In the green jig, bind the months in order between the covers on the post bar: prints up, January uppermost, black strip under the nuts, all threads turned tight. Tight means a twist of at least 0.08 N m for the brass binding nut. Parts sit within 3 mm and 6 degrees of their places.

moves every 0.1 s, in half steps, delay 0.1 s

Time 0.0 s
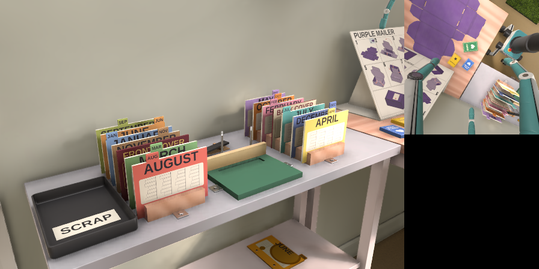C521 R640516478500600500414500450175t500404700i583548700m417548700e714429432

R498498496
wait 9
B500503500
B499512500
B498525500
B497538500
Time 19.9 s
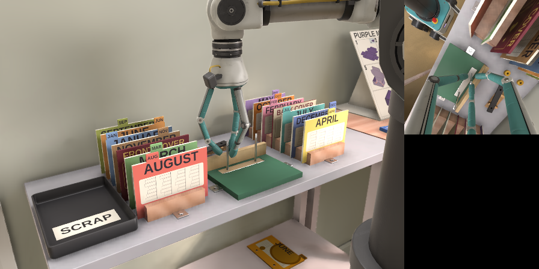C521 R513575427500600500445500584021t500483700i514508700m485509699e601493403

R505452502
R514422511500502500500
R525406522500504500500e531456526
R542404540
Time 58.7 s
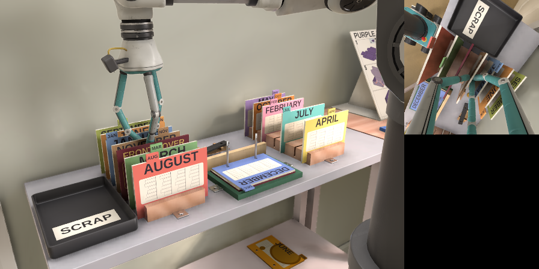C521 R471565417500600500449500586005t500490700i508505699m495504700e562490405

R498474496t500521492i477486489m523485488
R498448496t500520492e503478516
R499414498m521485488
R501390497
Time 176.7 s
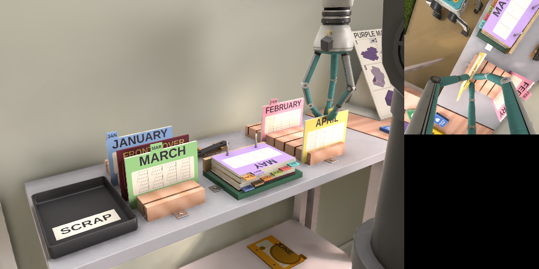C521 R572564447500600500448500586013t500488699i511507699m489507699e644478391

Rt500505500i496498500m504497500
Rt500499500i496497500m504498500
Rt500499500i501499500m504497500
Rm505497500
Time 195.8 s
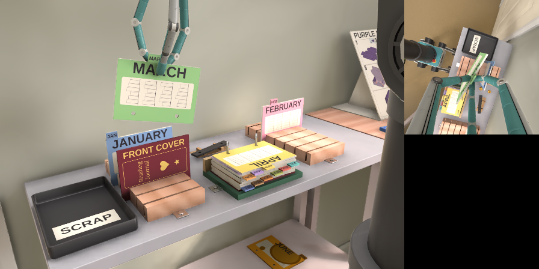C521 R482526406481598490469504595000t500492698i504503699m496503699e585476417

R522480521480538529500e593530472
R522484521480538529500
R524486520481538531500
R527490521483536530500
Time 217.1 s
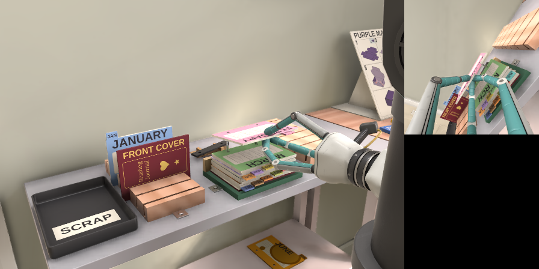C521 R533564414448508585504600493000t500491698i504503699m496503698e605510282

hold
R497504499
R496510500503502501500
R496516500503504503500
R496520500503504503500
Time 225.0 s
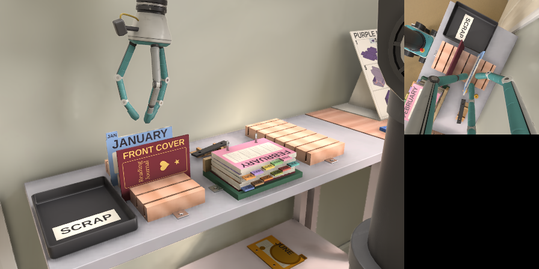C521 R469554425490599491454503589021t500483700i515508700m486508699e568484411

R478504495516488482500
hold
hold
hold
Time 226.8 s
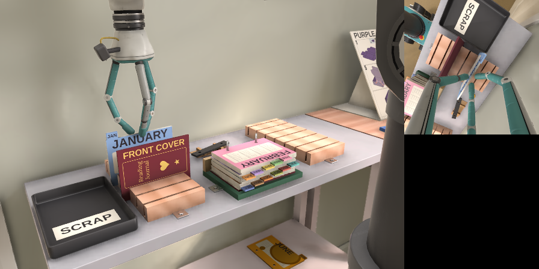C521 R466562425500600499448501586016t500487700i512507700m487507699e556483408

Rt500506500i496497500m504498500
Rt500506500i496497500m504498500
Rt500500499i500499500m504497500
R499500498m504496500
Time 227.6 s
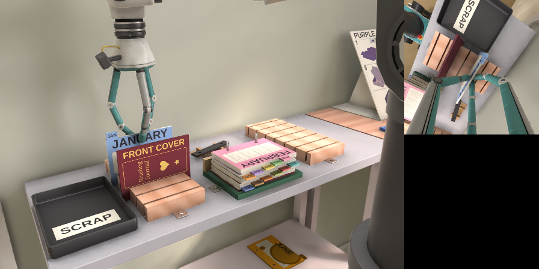C521 R466565425500600500448501586005t500490700i509505700m495504700e556484407

R499394498t500521492i478486489m523485488
R501374497i480486490m522485488e505454531
R501364497500502500500t500519492e503448531
R504372498497506503500
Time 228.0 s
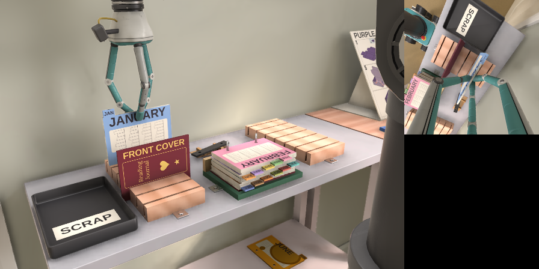C521 R466550425500600500448500586000t500493699i505504699m497504699e557479411

R508392499493514510500m521484488
R515418500489522516500
R522438501488528523500
R528454503485534526500
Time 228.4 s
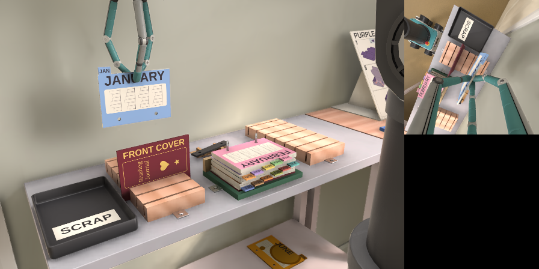C521 R467532425495600497454500589000t500493699i505504699m497504699e561474415

R529464502484536529500
R532470503483538530500
R532476503483538530500
R532478503483538530500
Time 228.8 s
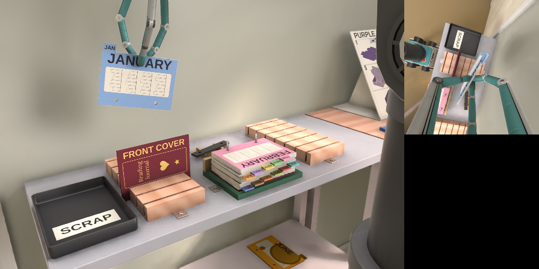C521 R471525425478597492473502596000t500493699i505504699m497504699e574478416

R534482502484538529500
R536484502484536529500
R538488503485536531500i481485490m520483489
R538490503483536532500e603528467
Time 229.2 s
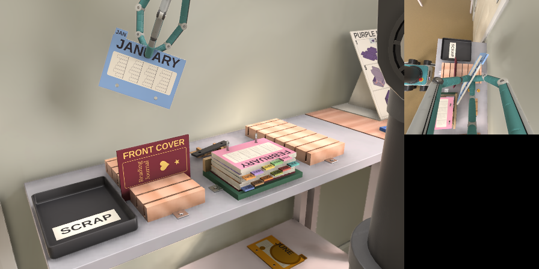C521 R475521426459591490494508599000t500493699i505504699m497504699e590483412

R540494502483536532500
R540496502483536530500
R542498501483536530500
R542502501483536530500
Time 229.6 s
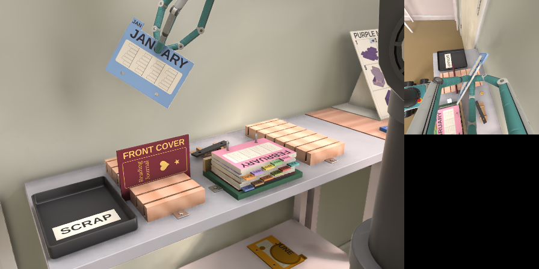C521 R481520427442581492512518598000t500492699i505504699m497504699e607488406

R542504501483536532500
R543508498483536532500
R543510498483536532500
R543512498483538532500
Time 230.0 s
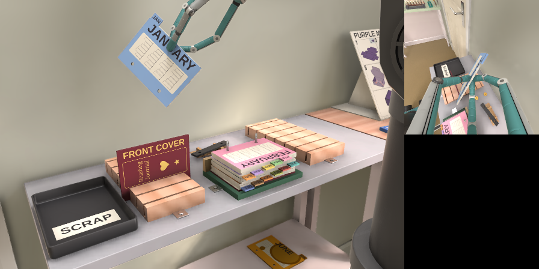C521 R487520428427569499528531591000t500492699i505504699m497504699e622493395

R543514498483538532500
R544518496483536532500i482485490m519482488
R544520496483536530500
R543524494483536530500
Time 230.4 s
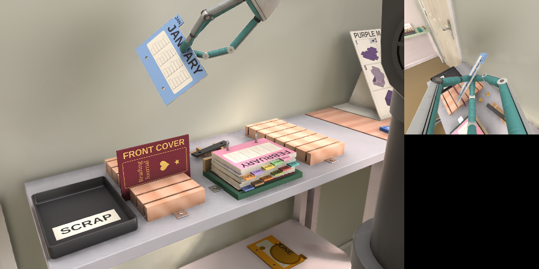C521 R494521429417555510539546580000t500492699i505504699m497504699e634497380

R543524494483536532500
R544528491483536532500
R544530491483536532500t499520492
R544532491483536530500
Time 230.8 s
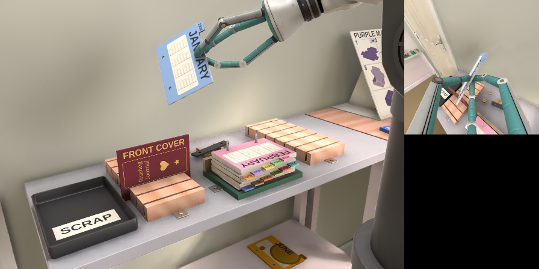C521 R501525429411540522545561565000t500492699i505503698m497503699e640503361

R543536489483536530500
R543538488481538531500
R544540485481538531500
R544542485481538531500t499520491i483486491
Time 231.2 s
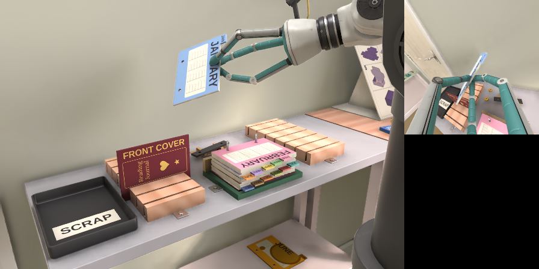C521 R509530429411528537544575549000t500492699i505503698m497503699e639509339

R543546483483536530500
R542548481483536530500
R540552478481536531500
R539554474481536531500
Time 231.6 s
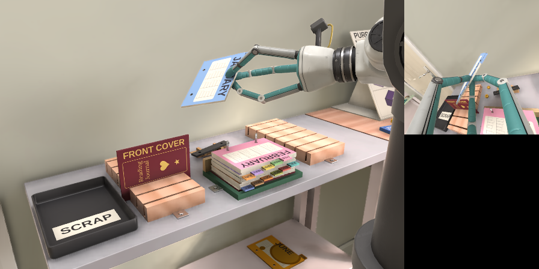C521 R516537427417517553538587531000t500492699i505503698m497503699e634512319

R538558472481536531500
R536562468480536529500
R535566465480536529500
R532570459480536529500
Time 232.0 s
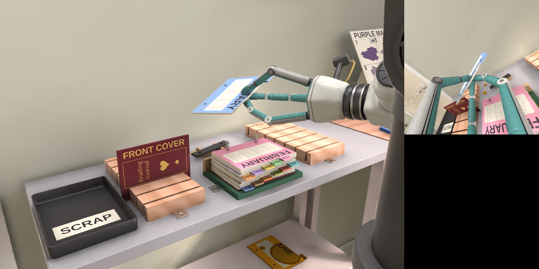C521 R524546424427510568526595514000t500492699i505503698m497503699e629511305

R532572455479536527500
R528570455480534524500
R521560458483528521500t499521492i484486492m518482489
R512544468489520514500
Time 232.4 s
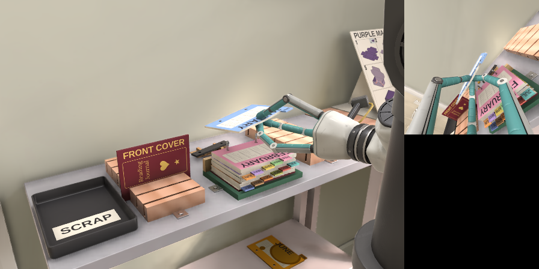C521 R530558418441508581512599499000t500492699i505503698m497503699e625510296

R507526482
R503510492497504503500
hold
hold
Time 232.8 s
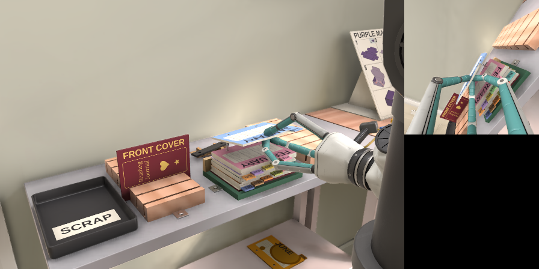C521 R533564414448508585505600493000t500492699i505503699m497503699e622510293

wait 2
R496498502
R497498503t499521491i485486492
R495498504
hold
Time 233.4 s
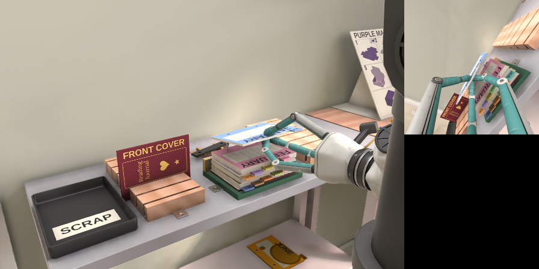C521 R533564414448508585504600493000t500492699i505503699m497503699e623510294

hold
hold
R497506499502502504500
R497512499504504505500
R497520499505506506500
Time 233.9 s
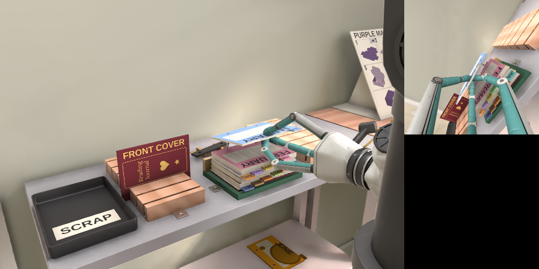C521 R532564414448508585504600493000t500492699i505503699m497503699e622510294

R497522499505506506500t499521491i486487493m518481489
R496522500498506501500t499521491
R495518498491504495500t499521491
R496512500483502490500t499521491
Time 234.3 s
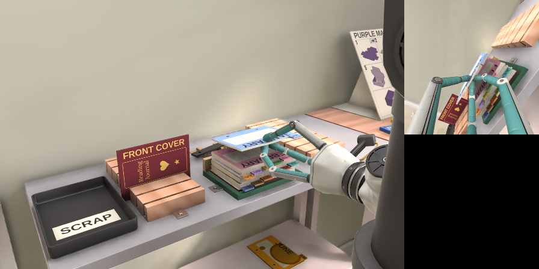C521 R532567414451505587501600495000t500492699i505503699m497503699e622512298

R496506500479500487500t499521491m517481489
R497502499483500490500t499521491
R499498498490500493500t499521491i487486493
R499500498t499521491
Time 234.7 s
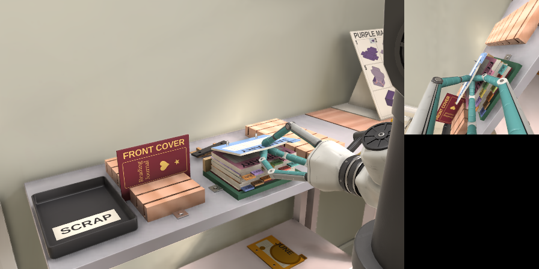C521 R532570415452516586506599485000t500492699i505503699m497503699e613511288

Rt499521491
Rt499521491i487487493
Rt499521491
Rt499511496i493493497m509490495
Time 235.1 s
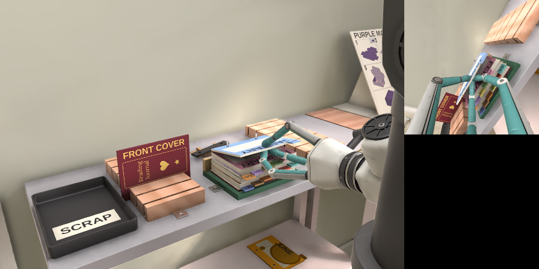C521 R532570414452518586507598483000t500492699i505503699m497503699e610511286

Rt500499500i500499500m500500501
Ri501500500m499500500
Rt500499500i501501500m499501500
Rt500499499i502501499m498501499
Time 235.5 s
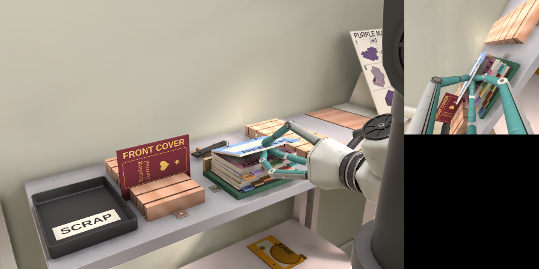C521 R532570415452518586507598483003t500489699i506504699m495504700e610511286

Rt500498500i502501500m498501500
Rt500495500i506503500m493503500
Rt500496501
Rt500499500
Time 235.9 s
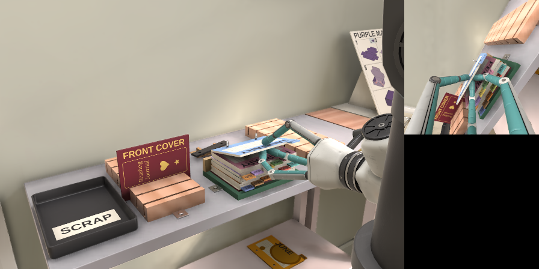C521 R532570415452518586507598483010t500487699i509506699m492506699e610511286

hold
Rt500501500i501501501m499500500
hold
R501498497
R505498491
R509500481
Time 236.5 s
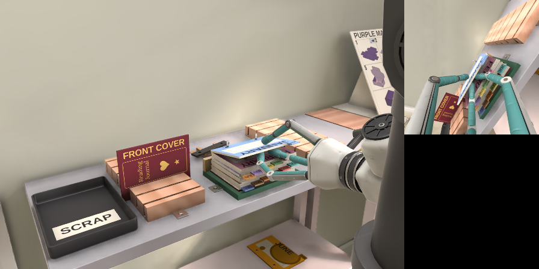C521 R532570414452518586507598483017t500485699i513508700m487508699e610511286

R517500468
R521496460500498500500
R524488456502498499500
R517480464503492497500
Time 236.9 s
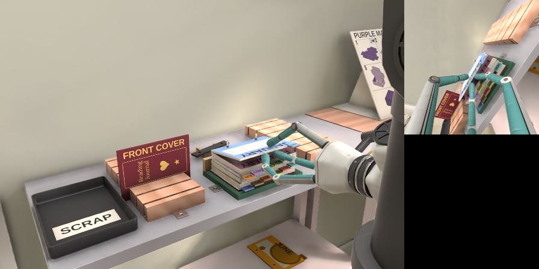C521 R535570410452518586507598483017t500485699i513508700m487508699e615508285

R505474476507484492500
R490472493510476487500
R478476505513468481500
R471478513514464478500
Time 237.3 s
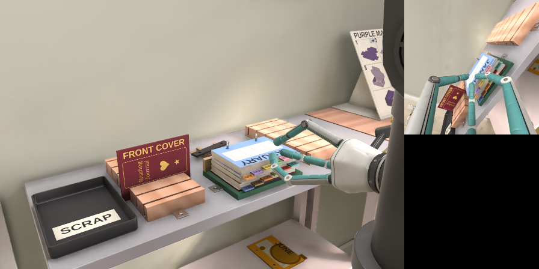C521 R536567405447518583512598487017t500486699i513508700m487508699e624505285

R465482516516460477500
R463482516516460477500t500498500i501501500m498501500
R463482516516460477500
R463480516518460477500t500498500
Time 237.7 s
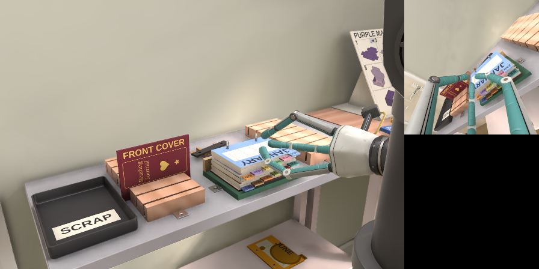C521 R530563407432519571526597500018t500485699i513508700m487508699e633505295

R463480516518460477500
R463480516518460477500
R463480515518460477500
R462480513518460477500
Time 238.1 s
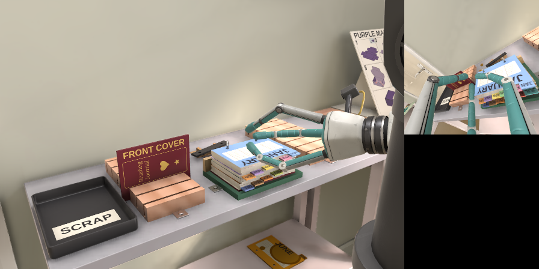C521 R524561409420522556537591517021t500483699i514509700m485509699e640506309

R462478513518460477500
R462478513517460475500e533482619
R462478513519462474500e528478621
R461478511520462476500e522474624
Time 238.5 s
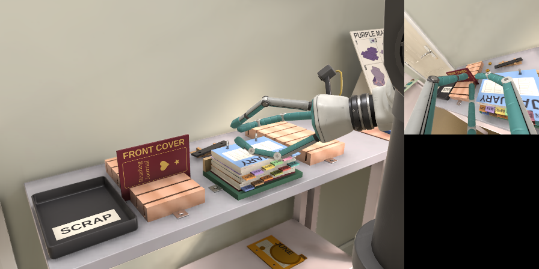C521 R517558410413529539543583535021t500483699i514509700m485509699e646504327

R460478509520462476500
R460478509518462477500
R459478507519462474500
R459480507519462474500
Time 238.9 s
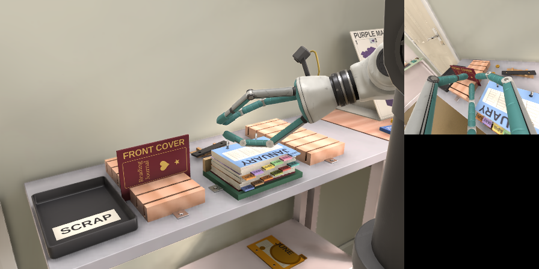C521 R511555411411538524545572554021t500483699i514509700m485509699e648501345

R459480505519462474500
R461480506519462474500
R460480505519462474500
R462480504519462474500
